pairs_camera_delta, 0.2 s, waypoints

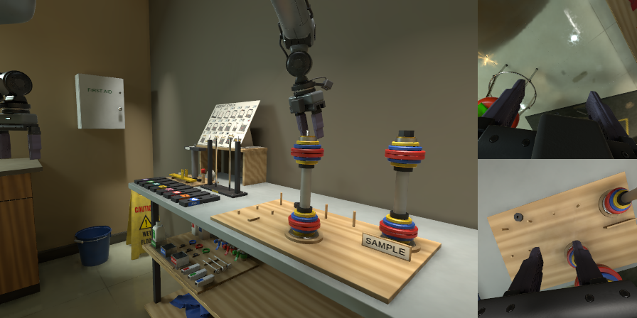R 222 -75 793, 23 95 23, 55 7 -84, 46. L -658 -12 785, -1 99 12, 99 3 -15, 94. Base. Camera 309, 1 -99 -12

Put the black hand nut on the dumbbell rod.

R: position x=+1 y=+9 z=+34 rotation rx=+4.0 ry=+4.3 rz=-6.0 | L: position x=+0 y=+0 z=+0 | base forward=+0 left=+0 turn_left=+0.0
